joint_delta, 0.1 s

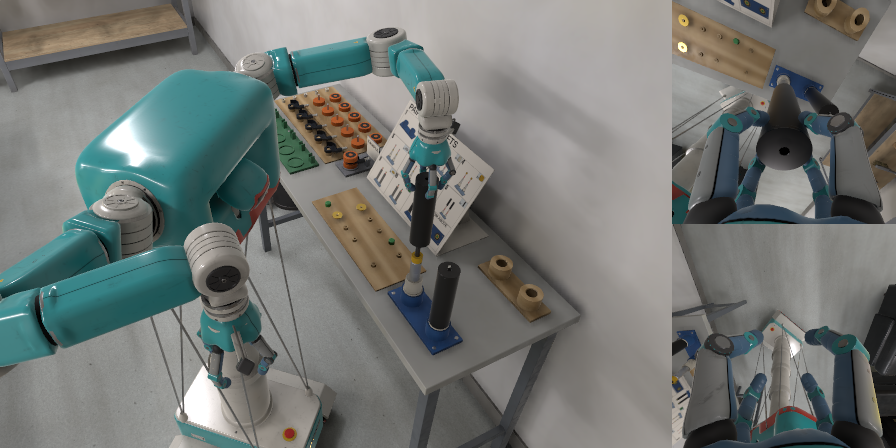R joints 86 106 -66 126 -65 95 46, 309 -401 437, 0 0 -100, -100 8 0, 62, tips 0 -38 123, 38 0 123, 0 38 123, -38 0 123. L joints 92 46 -70 90 -81 96 85, 484 153 390, 1 0 -100, 93 37 1, 45, tips 0 30 123, 30 0 123, 0 -28 123, -28 0 123. Torso joints 584. Base. Camera 592 -782 1120, -24 70 -67, 95 31 -1

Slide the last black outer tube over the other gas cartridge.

R500501500501500500500499t500500500i500500500m500501500r500500500 L454494479523460455509485t500480492i474505488m503522492r522505491 B500500500
